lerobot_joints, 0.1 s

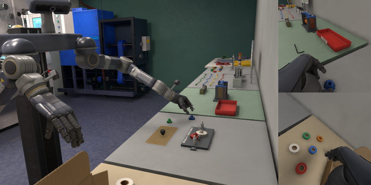R joints 86 57 -55 118 62 -97 9, 402 -376 221, 0 0 -100, 100 0 0, 96, tips 15 -12 123, 21 106 124, 4 106 125, -13 107 122, -28 104 102. L joints 71 76 -112 79 21 -45 139, 585 490 53, 60 -14 -79, -23 -97 0, 26, tips 15 -18 124, 15 -75 126, 6 -43 74, -10 -40 66, -21 -39 59. Torso joints 552. Base. Camera 871 -863 493, -40 89 -23, 91 40 -5
{"right_j1.pos": 86.0, "right_j2.pos": 56.9, "right_j3.pos": -54.8, "right_j4.pos": 117.5, "right_j5.pos": 61.7, "right_j6.pos": -96.5, "right_j7.pos": 9.2, "right_grip.pos": 100, "right_thumb_x.pos": 14.9, "right_thumb_y.pos": -12.0, "right_thumb_z.pos": 123.1, "right_index_x.pos": 21.1, "right_index_y.pos": 105.6, "right_index_z.pos": 124.2, "right_middle_x.pos": 3.9, "right_middle_y.pos": 106.3, "right_middle_z.pos": 125.3, "right_ring_x.pos": -12.5, "right_ring_y.pos": 106.7, "right_ring_z.pos": 121.6, "right_little_x.pos": -28.1, "right_little_y.pos": 104.4, "right_little_z.pos": 102.2, "left_j1.pos": 70.9, "left_j2.pos": 75.9, "left_j3.pos": -112.4, "left_j4.pos": 78.8, "left_j5.pos": 21.1, "left_j6.pos": -44.8, "left_j7.pos": 138.7, "left_grip.pos": 27, "left_thumb_x.pos": 14.8, "left_thumb_y.pos": -18.1, "left_thumb_z.pos": 124.1, "left_index_x.pos": 15.3, "left_index_y.pos": -75.3, "left_index_z.pos": 125.6, "left_middle_x.pos": 6.2, "left_middle_y.pos": -43.4, "left_middle_z.pos": 74.2, "left_ring_x.pos": -9.7, "left_ring_y.pos": -40.0, "left_ring_z.pos": 66.0, "left_little_x.pos": -21.4, "left_little_y.pos": -39.2, "left_little_z.pos": 59.5, "t1.pos": 552.3, "forward.pos": 0.0, "left.pos": 0.0, "turn_left.pos": 0.0}

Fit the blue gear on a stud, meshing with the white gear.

{"right_j1.pos": 86.0, "right_j2.pos": 56.9, "right_j3.pos": -54.8, "right_j4.pos": 117.5, "right_j5.pos": 61.7, "right_j6.pos": -96.5, "right_j7.pos": 9.2, "right_grip.pos": 100, "right_thumb_x.pos": 14.9, "right_thumb_y.pos": -12.0, "right_thumb_z.pos": 123.1, "right_index_x.pos": 21.1, "right_index_y.pos": 105.6, "right_index_z.pos": 124.2, "right_middle_x.pos": 3.9, "right_middle_y.pos": 106.3, "right_middle_z.pos": 125.3, "right_ring_x.pos": -12.6, "right_ring_y.pos": 106.7, "right_ring_z.pos": 121.6, "right_little_x.pos": -28.1, "right_little_y.pos": 104.3, "right_little_z.pos": 102.2, "left_j1.pos": 69.6, "left_j2.pos": 74.6, "left_j3.pos": -112.1, "left_j4.pos": 76.8, "left_j5.pos": 20.4, "left_j6.pos": -44.6, "left_j7.pos": 138.9, "left_grip.pos": 20, "left_thumb_x.pos": 14.8, "left_thumb_y.pos": -23.1, "left_thumb_z.pos": 124.1, "left_index_x.pos": 15.3, "left_index_y.pos": -70.3, "left_index_z.pos": 125.6, "left_middle_x.pos": 6.2, "left_middle_y.pos": -43.4, "left_middle_z.pos": 74.3, "left_ring_x.pos": -9.7, "left_ring_y.pos": -39.9, "left_ring_z.pos": 65.9, "left_little_x.pos": -20.8, "left_little_y.pos": -39.3, "left_little_z.pos": 58.9, "t1.pos": 552.3, "forward.pos": 0.0, "left.pos": 0.1, "turn_left.pos": 0.0}
